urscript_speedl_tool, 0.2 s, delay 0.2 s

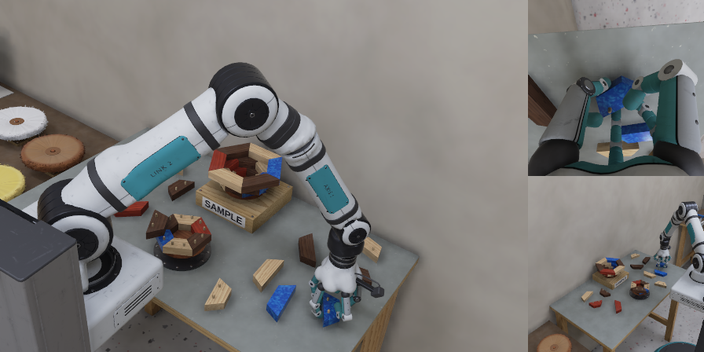R 243 1024 941, 0 100 0, -100 0 4, 45, tips 0 -27 151, 26 -8 108, 19 27 150, -19 26 150, -25 -9 108. Base. Camera 1048, 5 58 82, 100 -8 0

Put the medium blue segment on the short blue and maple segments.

speedl(in_tool([-0.016, 0.072, -0.087, 0.02, -0.03, -0.15]), a=5)
rq_move(206)
set_thumb([0.000, 0.005, 0.005])
set_index([0.000, 0.000, 0.000])
set_middle([0.000, 0.000, 0.000])
set_ring([0.000, 0.000, 0.000])
set_little([0.000, 0.000, 0.000])
set_base([0.000, 0.000, 0.00])
